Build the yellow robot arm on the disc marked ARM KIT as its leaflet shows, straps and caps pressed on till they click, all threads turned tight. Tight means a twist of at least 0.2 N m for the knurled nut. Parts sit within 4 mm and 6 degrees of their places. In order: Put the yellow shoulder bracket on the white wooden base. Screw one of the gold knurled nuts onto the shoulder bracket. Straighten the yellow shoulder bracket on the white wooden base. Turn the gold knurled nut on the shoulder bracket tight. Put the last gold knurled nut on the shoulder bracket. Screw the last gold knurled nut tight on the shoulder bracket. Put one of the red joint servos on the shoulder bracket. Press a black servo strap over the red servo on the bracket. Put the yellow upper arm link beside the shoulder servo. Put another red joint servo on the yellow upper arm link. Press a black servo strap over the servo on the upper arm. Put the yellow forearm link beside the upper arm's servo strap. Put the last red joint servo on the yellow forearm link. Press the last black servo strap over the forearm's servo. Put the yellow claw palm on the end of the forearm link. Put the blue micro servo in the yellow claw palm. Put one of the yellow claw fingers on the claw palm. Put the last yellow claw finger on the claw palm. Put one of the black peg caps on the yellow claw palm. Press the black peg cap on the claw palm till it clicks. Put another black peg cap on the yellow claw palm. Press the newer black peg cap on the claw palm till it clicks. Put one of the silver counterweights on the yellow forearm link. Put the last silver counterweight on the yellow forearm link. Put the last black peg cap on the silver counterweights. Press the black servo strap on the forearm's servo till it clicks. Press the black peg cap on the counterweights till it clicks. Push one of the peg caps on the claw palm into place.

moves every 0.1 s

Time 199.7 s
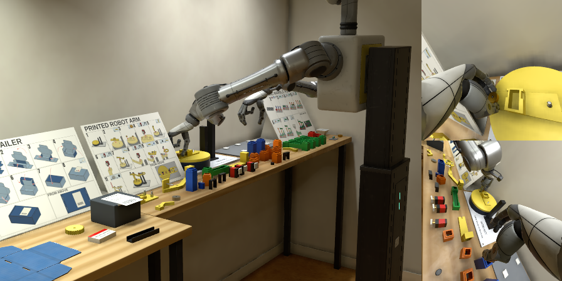C511 R545600875500600500401500488053t513516634i526585636m507585636r489544571e643569925 L462627834500600501600500499027t515470634i526427635m507427635r489456569e498559746

Lm500501500r500500502
L501500500t500497500i500503500m500504500
L501498501t501496500i500505500
L502498501500499500500i500506500m500505500
Lt500497500i500506500m500499500
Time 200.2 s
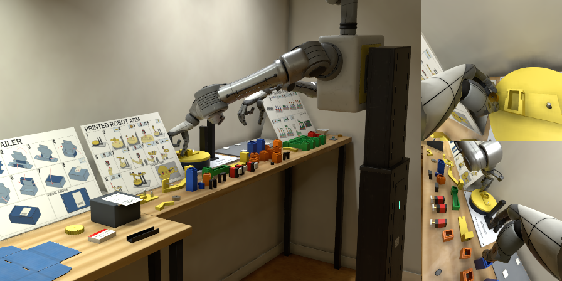C511 R544600875500600500401500488053t513516634i526585636m507585636r489544571e643569925 L462626835500600500600500500021t516467634i526431636m507429636r489456571e498559746

Lt500496499i499503499m500503499
L502499500500501500500t502481494i498510497m500511496r500500498
L502499500500507500500t503470487i497516493m499517492r500500497e498495497
L501499500500514500500t504464483i497520492m499520490r500500497
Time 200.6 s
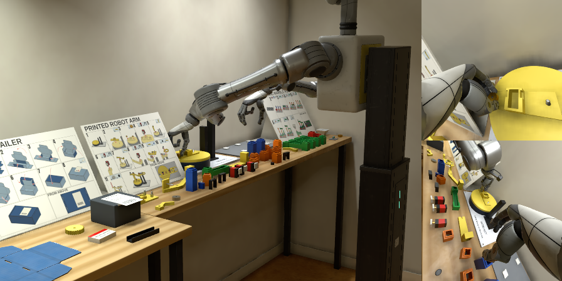C511 R544600875500600500401500488053t513516634i526585636m507585636r489544571e643569925 L462626835500600500600500493016t516464633i526433635m506430635r489456569e498559745

L501498499500523500500t503468485i497518492m500519491r500500497
L501498499500532500500t503468485i497518493r500500497
L501498499501536500500t503466484r500500497e496483477
L501498498501536500500t503466484r500499497
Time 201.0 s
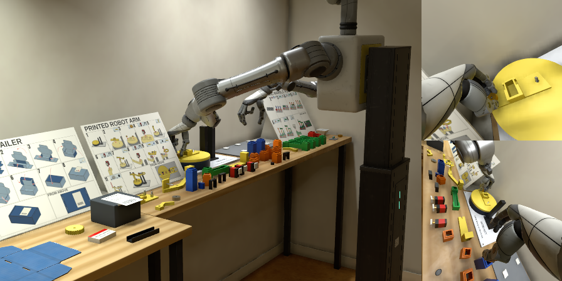C511 R544599875500600500401500488053t513516634i526585636m507585636r489544571e643569925 L462626835500600500586500449016t516464633i525434635m507430635r489456565e497553737

L501498498501537500500t503466484r500499497
L500498498500537500500t503466484r500499497
L500499498500537499500t503466484m498519491e492470501
L499499498501536499500t503466484i498513495m499521491r500499498
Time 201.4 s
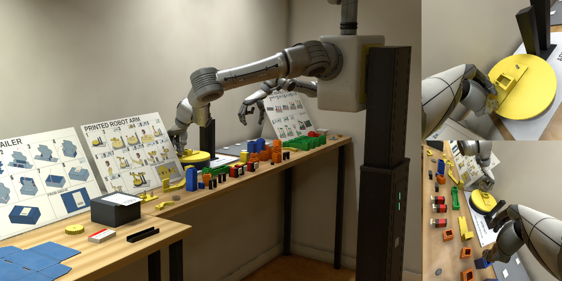C511 R545600875500600500401500488053t513516634i526585636m507585636r489544571e643569925 L463627835500600499547499412013t516463633i525439634m505430635r489455561e494543732

L498498498501528500500t503467484i498511496
L497498498501518500500t503467484r500499499
L495497498500509500500t502468484i499507497m498521490
Lt502468485
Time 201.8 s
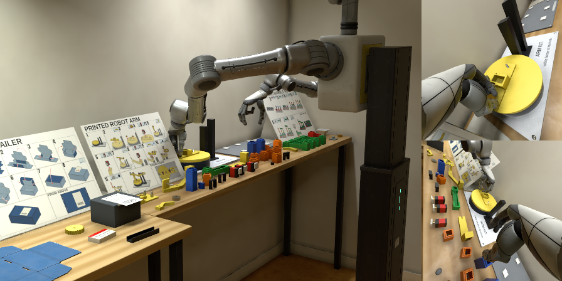C511 R545600876500600500401500488053t513516634i526585636m507585636r489544571e643569925 L464627835501600501526500403009t517462632i524442632m508430635r489454560e492534736

Lt502468485
Lt502468485i499503499
L500500499500500500500t502468484m498522489
Lt502469484
Lt501470485
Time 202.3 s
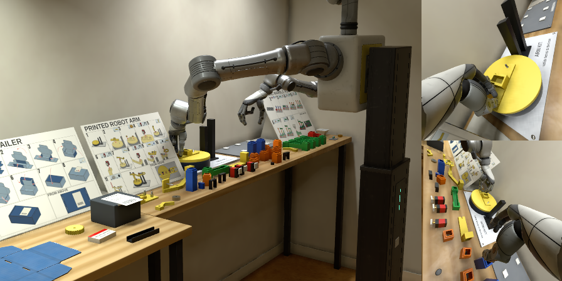C511 R544600875500600500401500488053t513516634i526585636m507585636r489544571e643569925 L464627835501600501525501403007t517460632i524444632m507430635r489454560e492534736

Lt501470485i500501499
L501499500500500500500t501471486m499523489
Lt501471486i500499500
Lt500473487i499506498m500521490
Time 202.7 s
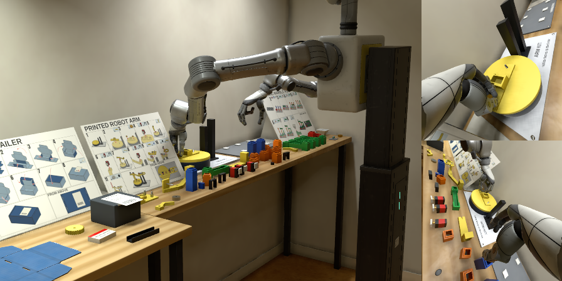C511 R544600875500600500401500488053t513516634i526585636m507585636r489544571e643569925 L464627835501600501525501403005t517459632i524445631m506430635r489454560e492534735

Lt500473487i499506497
Lt499474487
L501499500500500500500t500470487i499506498m498525489
Lt500470486
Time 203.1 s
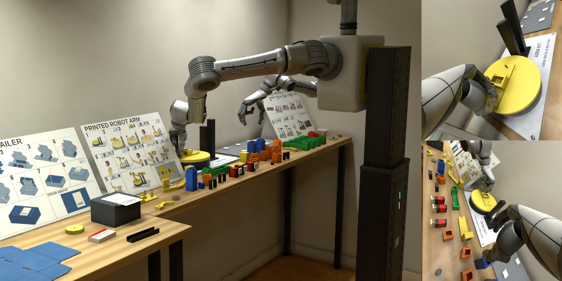C511 R544600875500600500401500488053t513516634i526585636m507585636r489544571e643569925 L464627835501600502525501403003t517459632i523448630m509431635r489454560e492534735

Lt500470486i499506498
Lt501469485i499506497
Lt500472488m496522490
L498499499t500487495i499502499m498510496
L493498498499500501500t500501500i500499500m501500500
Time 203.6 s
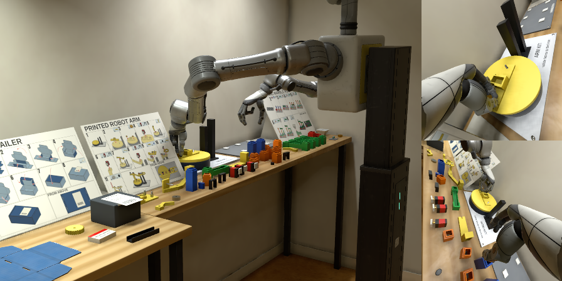C511 R545600875500600500401500488053t513516634i526585636m507585636r489544571e643569925 L464626835501600501525501403005t517461633i523449631m508431635r489454560e492534735

L492498497i500498500m501500500
Lm501500499
Lt500499499m500500499
Lt500500499i500497501m500499500
Lt499506500i501490503m500495500r500501502
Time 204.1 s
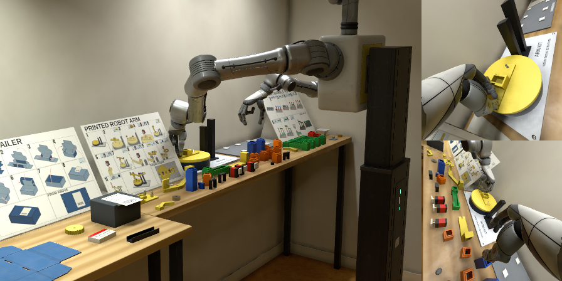C511 R545599876500600500401500488053t513516634i526585636m507585636r489544571e643569925 L464626835501600501525501403008t516463632i523448630m509428635r489454560e492533736

Lt498511501i502479505m499491500r500502505
Lt498514501i502471505m498492500r500501506
Lt499508501i502468505m498497500r500501506
L494499502500493500500t500502501i502465505m499502500r500501506
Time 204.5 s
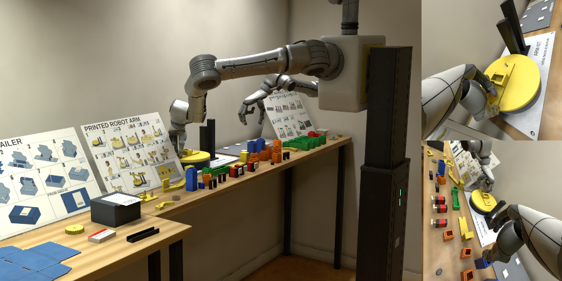C511 R545599875499600500401499488053t513516634i526585636m507585636r489544571e642569925 L464626833500600501524500403030t514476633i524441630m508420635r489456567e492533735

L494499504499482500500i501463505m499503500
L497501503499469500500i500482502m499503500
L502499501500457501500t500497500i500499500m500501500r500500501
L503497499501459502500t501494500i500503500m500503500
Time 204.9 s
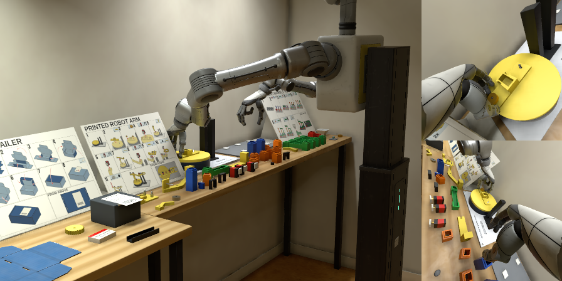C511 R544600876500600500401500488053t513516634i526585636m507585636r489544571e643569925 L462627835501600499562499422043t514475634i526408636m507423635r489456571e495546732

L502497499501471502500t501495500i500504500m500505500e504519509
L501499501500484501500t501496500i500505500m500505500
Lt500497500i500505500m500505500
L501500500t500497500i500505500m500505500
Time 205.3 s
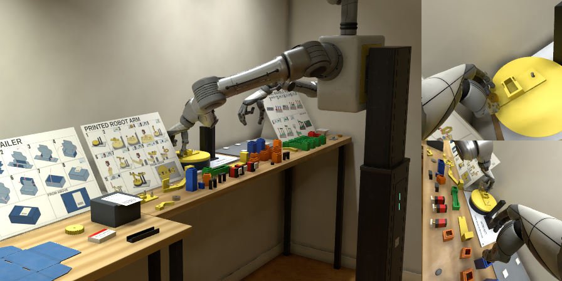C511 R544600875500600500401500488053t513516634i526585636m507585636r489544571e643569925 L462626835500600500582500442031t515469634i526414636m507429635r489456571e496551734

Li500505500m500501500
L502499499500500500500t500502500i500505500m500499500
Li500506500
Li500506500
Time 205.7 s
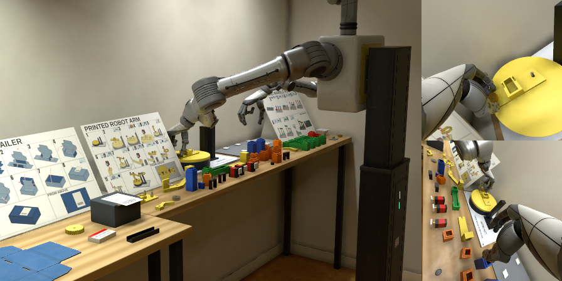C511 R544600875500600500401500488053t513516634i526585636m507585636r489544571e643569925 L462626834500600500582500442029t515469634i526421636m507428636r489456571e496551734

Li500506500
Li500506500
Li500506500
L501499499500504500500i500506500
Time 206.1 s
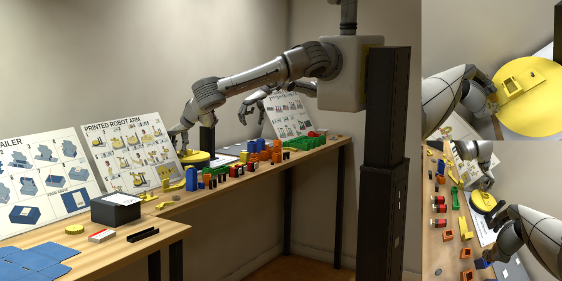C511 R544600875500600500401500488053t513516634i526585636m507585636r489544571e643569925 L462626835500600500582500442026t515470634i526429636m507428636r489456571e496551734

L501499499500511500500i500506500
L501499499500520500500i500506500
L501499499500528500500t500498499i500502499m500502499
L501499499500532500500t502482495i498509497m500509497r500500498
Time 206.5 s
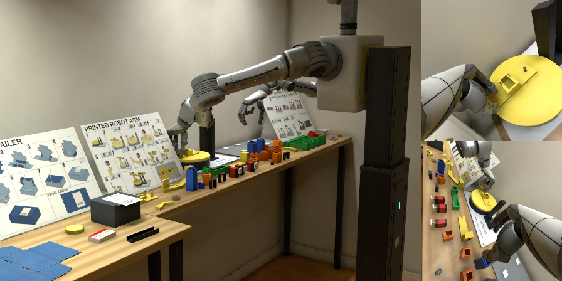C511 R544600875500600500401500488053t513516634i526585636m507585636r489544571e643569925 L462626835500600500563500422022t515470634i526433636m507429635r489456571e495547732

L502499499500533499500t503469488i497516493m499516493r500500497e492467508
L501498498501527499500t504463484i497520492m499518492r500500497
L500498499501518500500t504464484i497518493r500500497
L500498499500509500500t504465484m500519492r500500497
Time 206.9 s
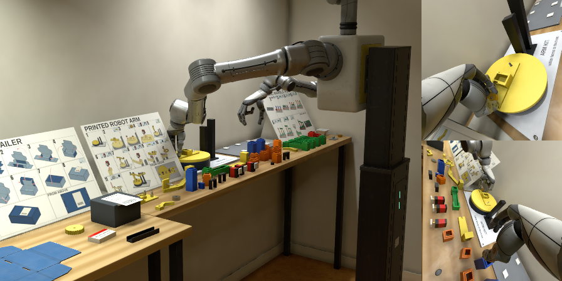C511 R544600875500600500401500488053t513516634i526585636m507585636r489544571e643569925 L462627834500600500528500404015t516465633i526435635m506432634r489456568e493535735

L501498500500504500500t504465484m500518492r500500497
Lt503465484i497519492r500500497
Lt503465484r500499497
Lt503469487i497517493m500516493
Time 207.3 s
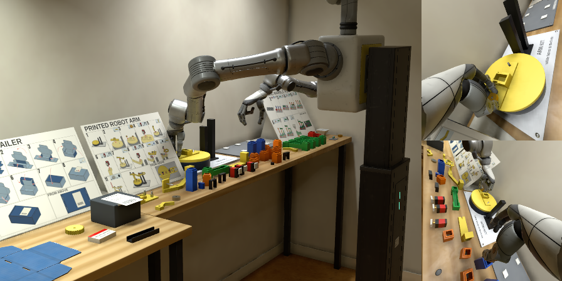C511 R544600875500600500401500488053t513516634i526585636m507585636r489544571e643569925 L462627834500600500525500403015t516465633i527436635m505432635r489456564e492534735

Lt501485495i497507497m500507497r500501500
Lt500501500i499499500m500499500r500501502
hold
Li500499500m500499500
Lt500500499m500499500
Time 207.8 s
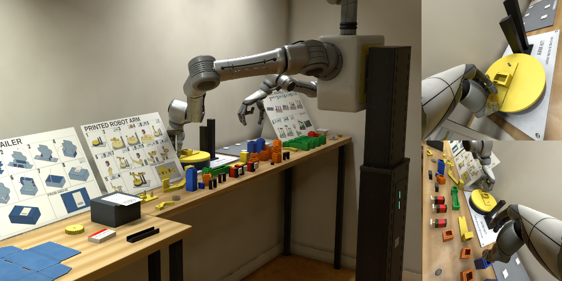C511 R544600875500600500401500488053t513516634i526585636m507585636r489544571e643569925 L462626834500600500525500403020t516468634i526433635m505430635r489457565e492534736

Lt500501500i500498500m500498500
L502499500500494500500t500503500i500496500m500496500
L502499500500483500500
L502500499499469500500m500499500e508535490
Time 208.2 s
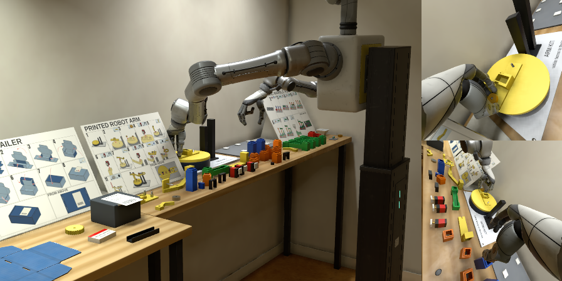C511 R544600875500600500401500488053t513516634i526585636m507585636r489544571e643569925 L462626834500600500542500409027t515471633i526429635m505426635r489456565e493538733

L501500499500457500500t500501500i499500500m502500500r500500507
L501499501501460501500t500497501i499504500m502503500
L501499501500472501500m501504500e504519510
L502499501500485501500t501496500i500504500m500504500
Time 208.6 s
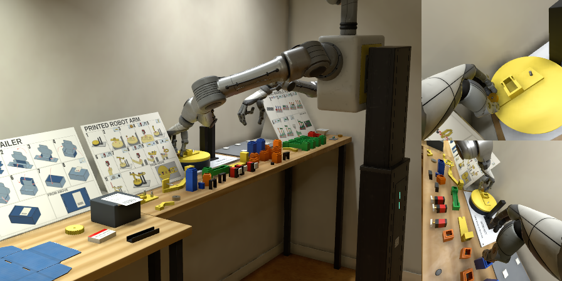C511 R544600875500600500401500488053t513516634i526585636m507585636r489544571e643569925 L462626835501600501580500440022t515468634i525432635m507429635r489457572e496551733

L501500500500494501500t501495500i500499500m500499500
hold
Lt500498499i500502499m500502499
L501499499500505500500t501483494i499510497m500510497r500500498
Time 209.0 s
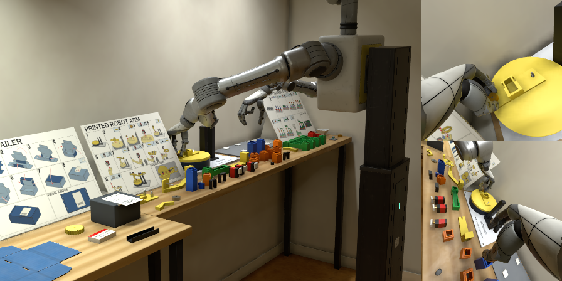C511 R544600875500600500401500488053t513516634i526585636m507585636r489544571e643569925 L462626834500600501581500442020t516466634i526432635m507428635r489456572e496552734

L501499500500511500500t503469487i498517495m499517494r500500497
L501499499500520500500t504463483i497519493m499520492r500500497
L501499498500528500500t504464483m499518492r500500497
L501499498500532500500t504464483i497518493m500518492r500500497e493473501
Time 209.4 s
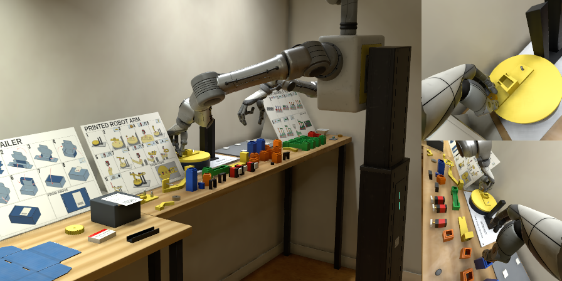C511 R545600875500600500401500488053t513516634i526585636m507585636r489544571e643569925 L463627835500600500558500418013t516463633i526437634m505430635r489456567e495547731

L500499498500533500500t504465483r500500497
L498498499500527500500t503466484i497513495m500521491r500500497
L497498499500518500500t503466484i497511496m500522490r500499497
L495498498500510500500t503467483i498507497r500499497
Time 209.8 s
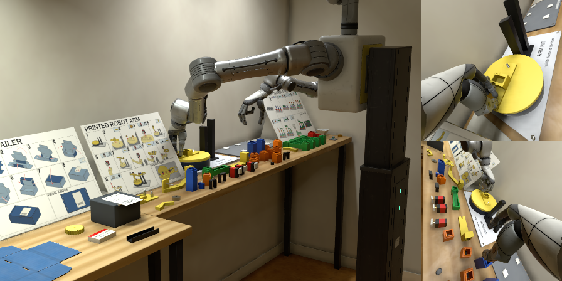C511 R545599875500600500401500488053t513516634i526585636m507585636r489544571e643569925 L464627834500600500527500404007t517461633i525445632m505429635r489456563e493535735

Lt503468484i499502499m501523489r500499497
Lt504468484i498507497m501520491r500499498
L495498499500500501500t504468484
Lt504468484i498507496r499498499
